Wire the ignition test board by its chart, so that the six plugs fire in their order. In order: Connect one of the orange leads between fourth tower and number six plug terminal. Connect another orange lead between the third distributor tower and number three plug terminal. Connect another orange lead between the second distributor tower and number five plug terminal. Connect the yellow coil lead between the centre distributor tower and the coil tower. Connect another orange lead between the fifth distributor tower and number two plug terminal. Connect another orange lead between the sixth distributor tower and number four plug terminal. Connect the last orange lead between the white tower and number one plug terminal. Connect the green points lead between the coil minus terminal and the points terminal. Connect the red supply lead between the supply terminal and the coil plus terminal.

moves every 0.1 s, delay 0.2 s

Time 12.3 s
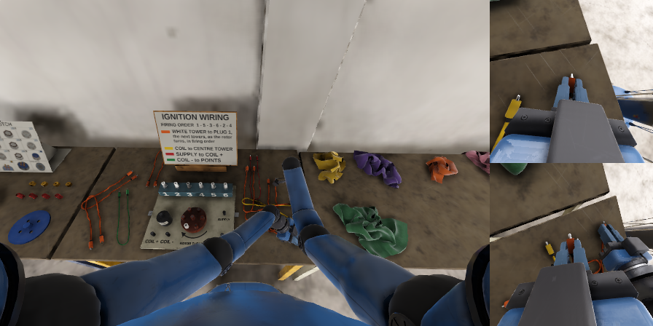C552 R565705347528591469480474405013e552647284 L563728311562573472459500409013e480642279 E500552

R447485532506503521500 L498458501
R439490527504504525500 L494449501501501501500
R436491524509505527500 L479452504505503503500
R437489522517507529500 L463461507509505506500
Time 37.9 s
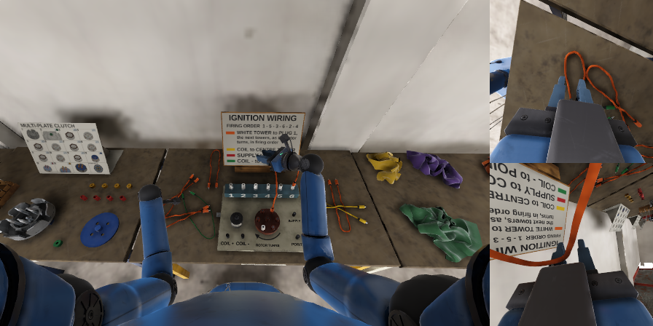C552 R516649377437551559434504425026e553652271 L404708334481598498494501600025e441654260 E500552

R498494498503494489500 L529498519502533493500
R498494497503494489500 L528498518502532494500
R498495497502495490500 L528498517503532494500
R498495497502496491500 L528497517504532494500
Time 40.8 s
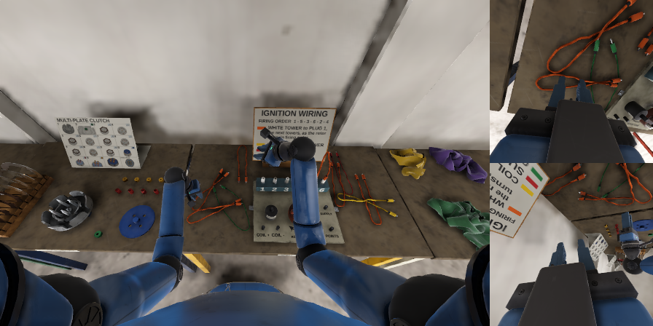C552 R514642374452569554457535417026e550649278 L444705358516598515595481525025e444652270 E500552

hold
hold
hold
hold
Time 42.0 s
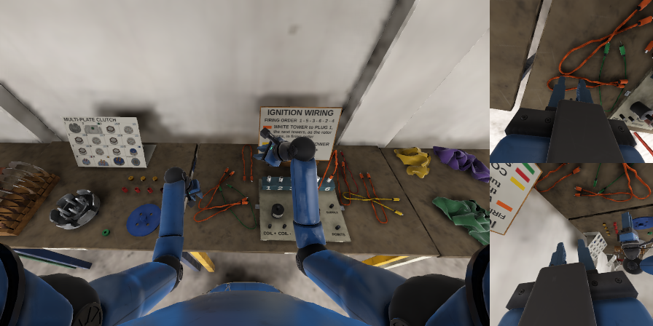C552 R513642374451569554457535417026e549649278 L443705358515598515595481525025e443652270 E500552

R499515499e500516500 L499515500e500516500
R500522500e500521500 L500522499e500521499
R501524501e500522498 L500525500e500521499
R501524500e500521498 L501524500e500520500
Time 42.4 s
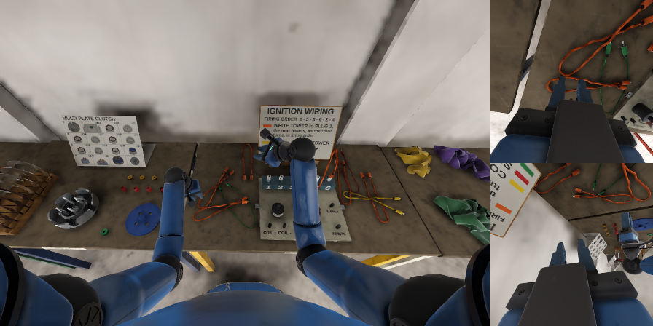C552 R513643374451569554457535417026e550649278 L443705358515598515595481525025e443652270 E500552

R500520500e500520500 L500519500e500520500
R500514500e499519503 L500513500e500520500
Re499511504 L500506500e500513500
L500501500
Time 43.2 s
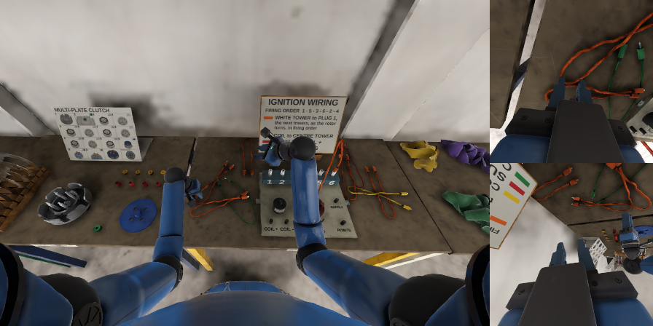C552 R513642374451569554457535417026e550649278 L443705358515598515595481525025e443652270 E500552

R500509497501498495500 L514496501502508499500
R501516495502496490500 L527493502504516498500
R502521494503494486500 L535490503506524497500
R502522494503493483500 L538489503508530496500
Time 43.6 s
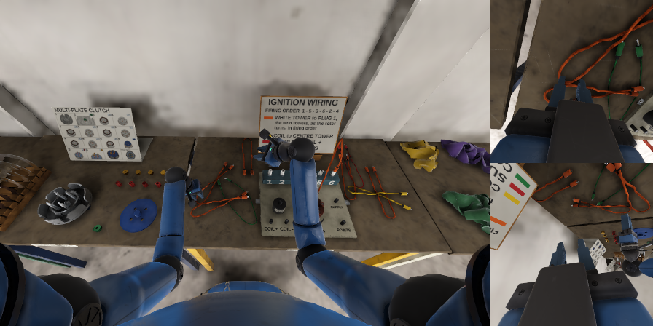C552 R513644373453570554459537416026e549649277 L446704358517597515596480520025e444652270 E500552

R502523494503491480500 L537489503509533496500
R503522494503490478500 L536490503510533496500
R503521494503489478500 L534490503511532496500
R502520494503489478500 L533490502511532495500
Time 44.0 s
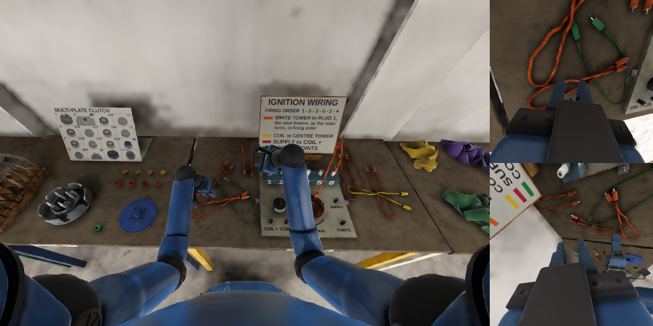C552 R514655370468579552483550415026e547651273 L464699359530594516592476469025e446652271 E500552

R502520494502488478500 L534490502512533495500
R503519494502488479500 L535490502514532495500
R503518495501489481500 L537489503514531495500
R503517495501490482500 L539489503514530495500
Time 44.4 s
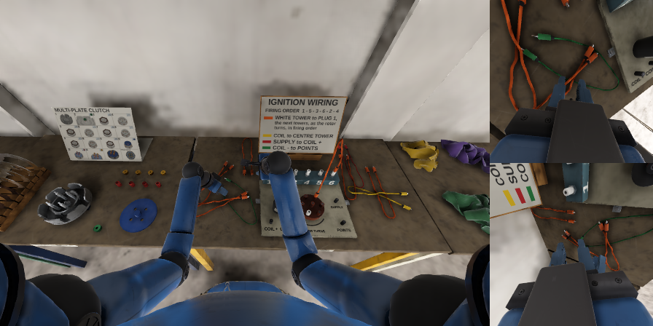C552 R515663368485584551512553416026e545651271 L477695360542590514568479430025e448651272 E500552

R502516495501491484500 L540493502514527495500
R501516495500492487500 L538498502512522495500
R501514496500494490500 L525507501507513497500
R501511497500495492500 L511515501503505499500
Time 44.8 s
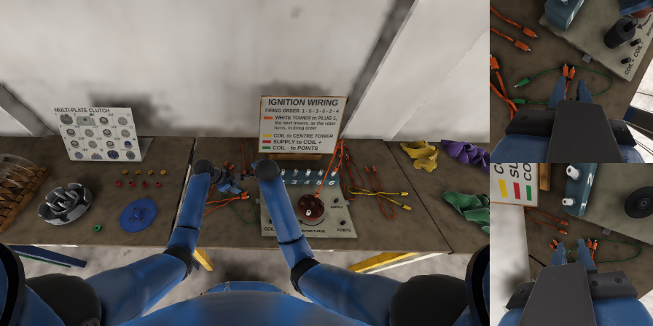C552 R516671366500586552539547421026e544652267 L494691361554583511529494404025e451650276 E500552

R500506498 L503512500
R500502499
hold
hold
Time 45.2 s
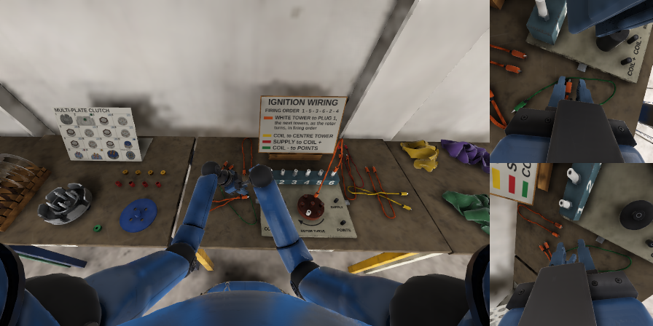C552 R517676365506585552550542424026e544652266 L501695362558581510517500401025e452649278 E500552

L499510497500501501500
L499521494
L499523494500501502500
L498520495500501502500
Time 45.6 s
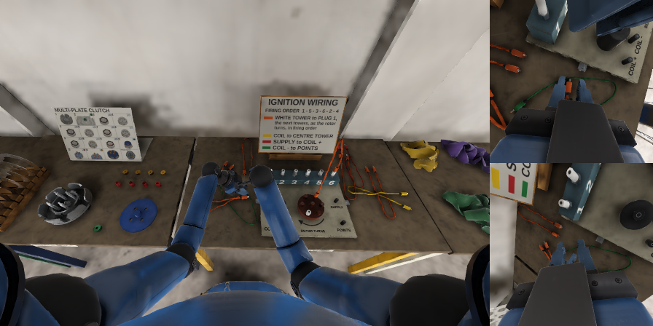C552 R517676365506585552550542424026e544652266 L501699361557582509516500401025e452650277 E500552

L498516497
L499512499
L500508501
L499506502
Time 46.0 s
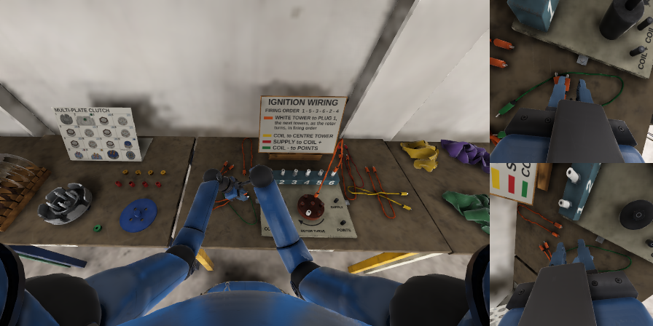C552 R517676365506585552550542424026e544652266 L500706359556583508515500401025e452650276 E500552

L499505503
L499506503
L499508501
L500510500
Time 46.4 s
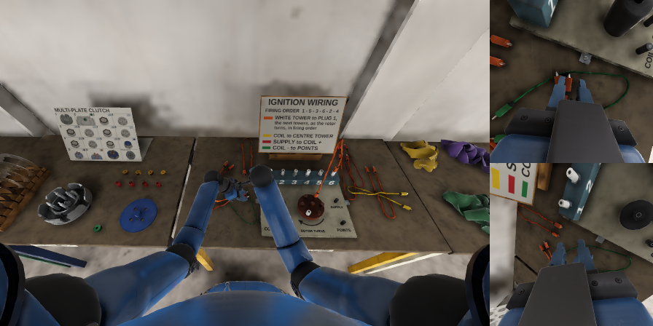C552 R517676365506585552550542424026e544652266 L500709361556582509515501401025e452649278 E500552

L500513499
L500515499
L500515498
hold
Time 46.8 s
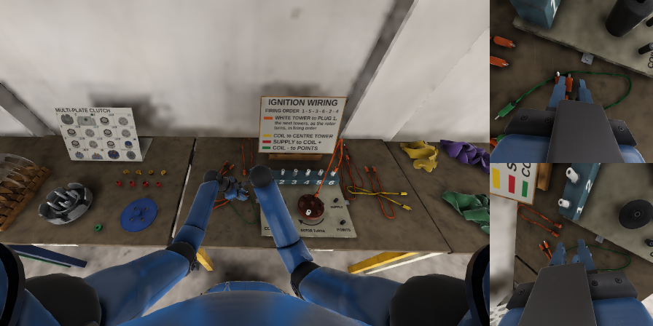C552 R517676365506585552550542424026e544653267 L500709363556582510515502401024e452649280 E500552

hold
L501496499498500501500
L501479500500500500500
L503466503
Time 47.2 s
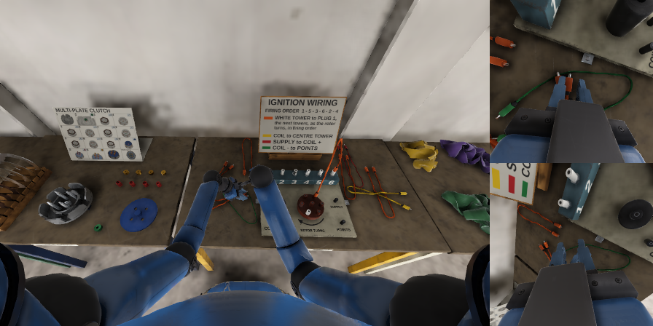C552 R517676365506585552550542424026e544653267 L500709363557582511515503401024e452649279 E500552

L502467500
L501473498
L501480498
L501490500
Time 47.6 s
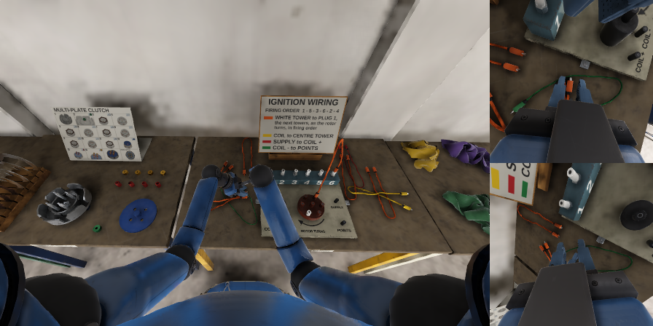C552 R517676364506585552550542424026e544652265 L501696362556582511515503401025e452650276 E500552

L500498501
hold
hold
R504500486 L490495498498500508500
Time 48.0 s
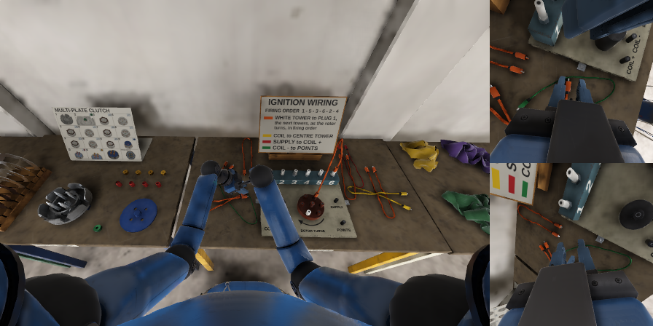C552 R517676365506585552550542424026e544652266 L501693362556582511515503401025e452650277 E500552

R508500473 L480492496495499517500
R511499466 L474492496494498522500
R512499466 L473497496495497523500
R510500471 L482507497497497516500
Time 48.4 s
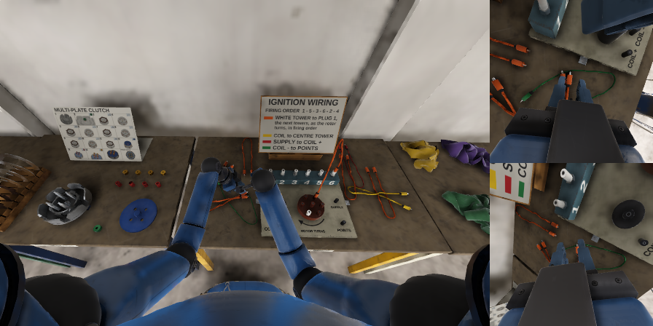C552 R519676357506585552550542424026e548654257 L495691361542590508516501401025e454648279 E500552

R507501479 L491516499498498507500
R503501489 L496513500
L499504500
hold
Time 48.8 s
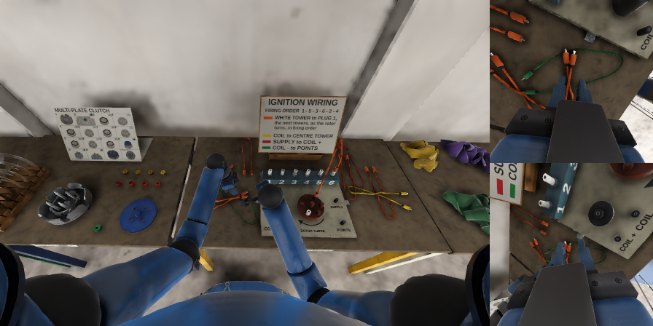C552 R523676347506585552550542425026e551655249 L488694360525597505519500402025e454648280 E500552

hold
L497514499
L495528499500501501500
L495532499
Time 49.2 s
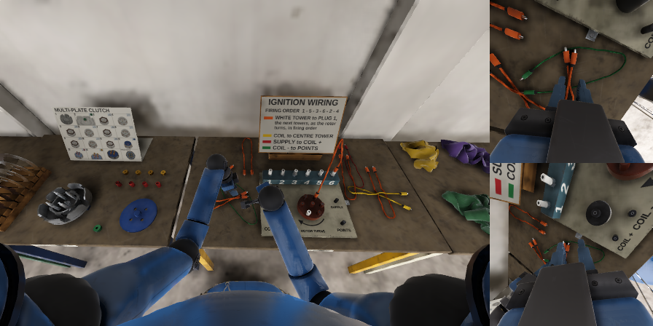C552 R523676345506585552550542424026e552655248 L488695360524597504519500402025e455648280 E500552

L496529500
L498523499
L500516499
L500508500
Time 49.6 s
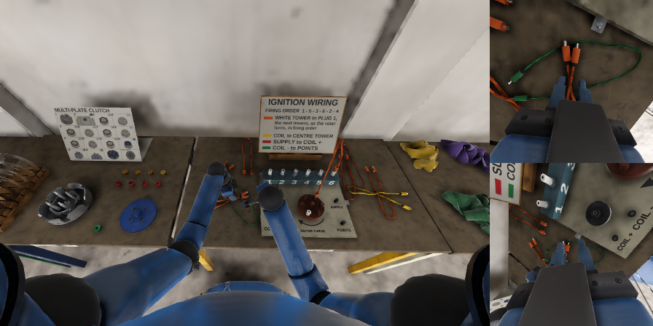C552 R523676346506585552550542424026e552655248 L486709359524597504518500402025e454648279 E500552

hold
hold
hold
L500499500501500500475
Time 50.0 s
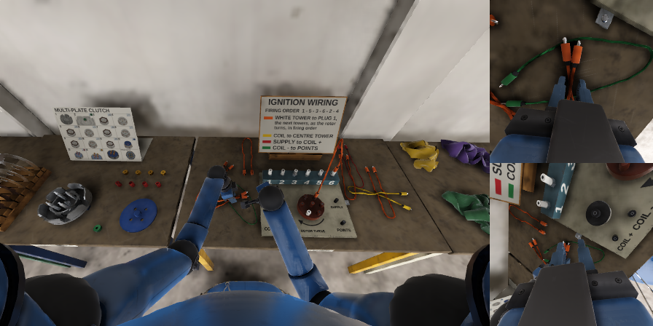C552 R523676346506585552550542424026e551655249 L486712360524597504518500402025e454648279 E500552

hold
L500500499
hold
hold
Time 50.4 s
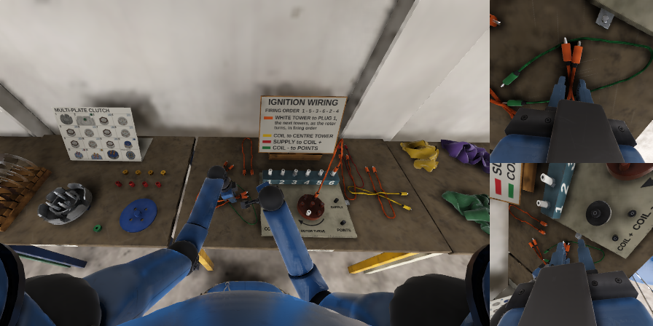C552 R523676346506585552550542424026e552655248 L486712359524597505518501402025e454649279 E500552

hold
hold
hold
hold
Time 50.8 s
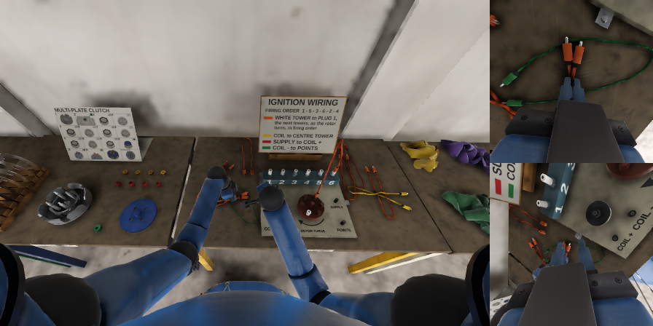C552 R523676346506585552550542424026e552655248 L486712359524597505518501402005e454649279 E500552

hold
L500491497499502500500
L500484493499504500500
L500490487500509500500
R500499499 L500502482500513500500
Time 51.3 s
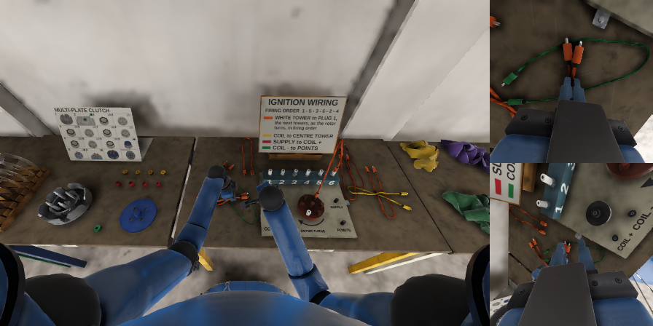C552 R523676346506585552550542424026e552655248 L486710358524597504516500401005e454649278 E500552

L500510487499510500500
L500513495499504500500
L500509500500501500500
L500503500
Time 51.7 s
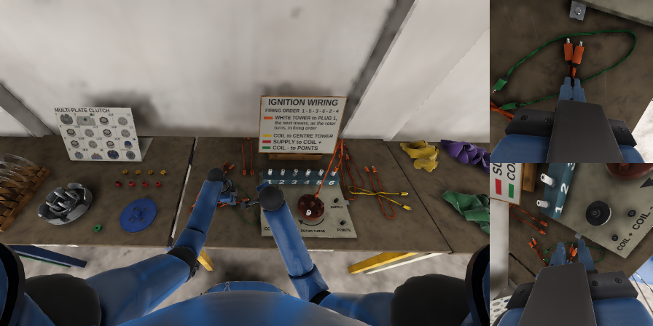C552 R523676346506585552550542424026e552655249 L486711353524597500502499400005e453650275 E500552

hold
hold
L500501500500500500520
hold
hold
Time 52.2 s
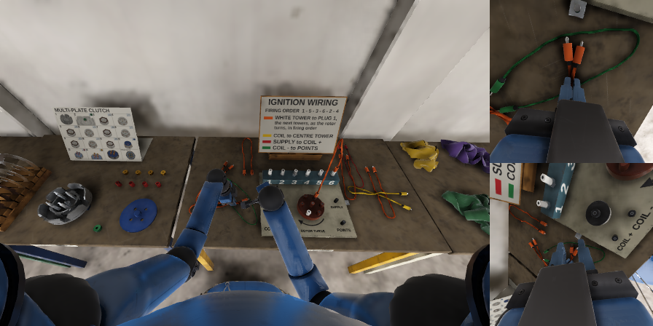C552 R523676345506585552550542424026e552655248 L486712353524597500502500400005e453650275 E500552

hold
hold
hold
hold
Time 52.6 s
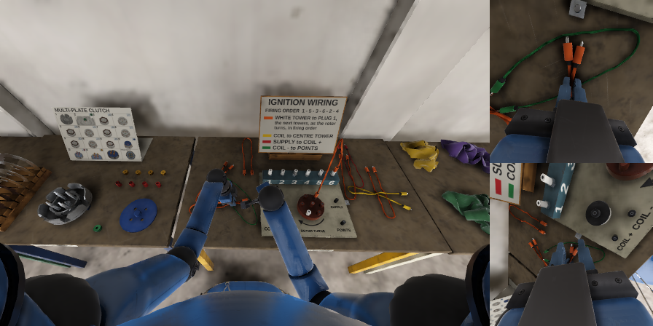C552 R523676345506585552550542424026e552655248 L486712353524597500502500400016e453650275 E500552

hold
L499487499
L497474499
L496464494500499499500
R498501500500501500500 L495461486500498497500
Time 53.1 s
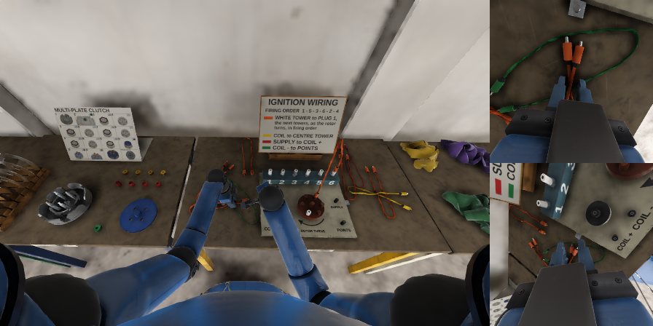C552 R523676345506585552550542424026e552655248 L486710353524597500502500400025e453650275 E500552

R490506503495505500500 L495471471501494492500
R481511506490510501500 L495485457501490486500
R476515507485517500500 L495495452502488483500
R474516507482522498500 L496501453502488483500
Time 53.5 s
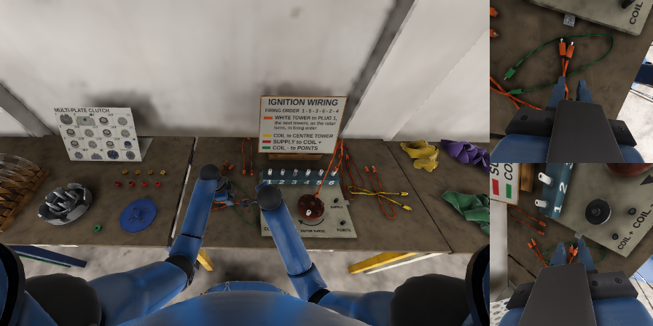C552 R520678347509588547546538420026e548655255 L483695344532595504508501400025e448654261 E500552

R473516508482524496500 L497503458502490485500
R474517507484524494500 L498503464502492488500
R477519507486522493500 L498502472501495492500
R480521506489518492500 L498502480501497495500
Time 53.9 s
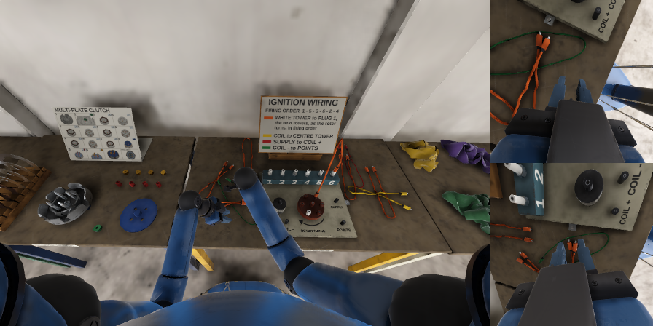C552 R509685350524596518516514402026e534647276 L482695324552585514525500403025e446655235 E500552

R488522503494511495500 L499501489
R495520500
R499512499500500500500
hold
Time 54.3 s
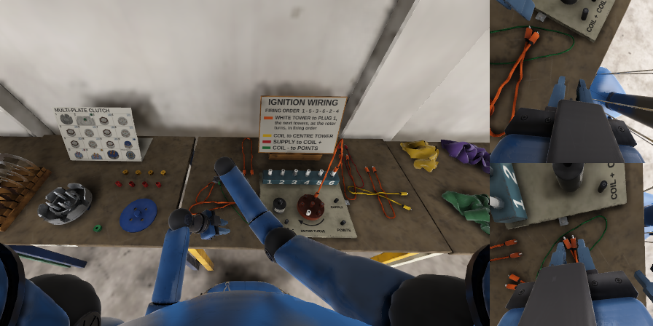C552 R502695352535594498494500400026e526640286 L481696317556581517529500404025e446654227 E500552

R501500500 L501500500
hold
hold
hold
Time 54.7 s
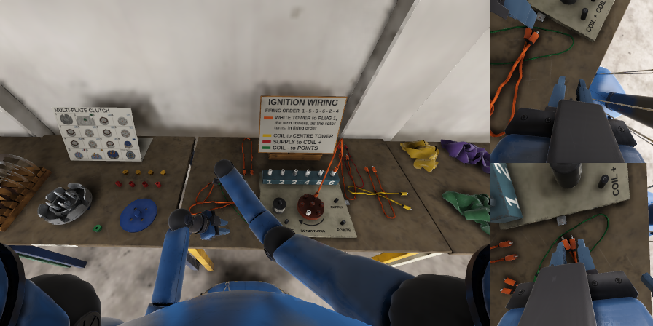C552 R501696352535594499494500400026e525640286 L481696317556581517529500404025e445654227 E500552

R511510499500500503500
R523521497500500507500
R526526497500501508500
R522527497500501507500
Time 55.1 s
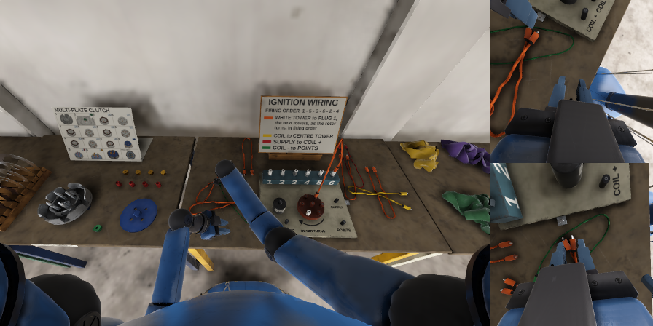C552 R503698352533594499495500400026e527641285 L481696317556581517529500404025e446654227 E500552

R513525498
R503520499
R494511501
R487503501
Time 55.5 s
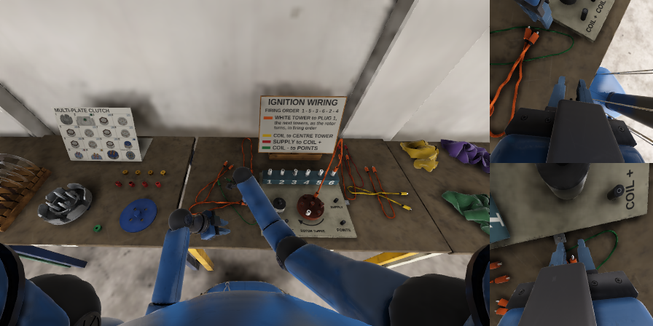C552 R512710351524597498494499400026e534646281 L481696317556581517529500404025e445654228 E500552

R485500501
R485499501
R485499501
R485500501
